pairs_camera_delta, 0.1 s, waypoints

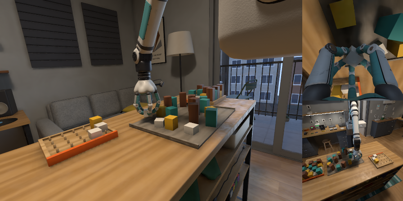R -18 50 679, 8 97 22, -32 23 -92, 37, tips 0 -28 145, 27 -9 146, 15 21 145, -17 19 145, -25 -6 145. Base. Camera 257, -8 -97 -22

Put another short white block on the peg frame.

position x=-132 y=-23 z=-83 rotation rx=+2.0 ry=+21.6 rz=+4.0 grip=-15 thumb thumb_x=+0 thumb_y=+8 thumb_z=-4 index index_x=-14 index_y=+5 index_z=-7 middle middle_x=-8 middle_y=-10 middle_z=-6 ring ring_x=+11 ring_y=-4 ring_z=-4 little little_x=+11 little_y=-4 little_z=-4 | base forward=+0 left=+0 turn_left=+0.0
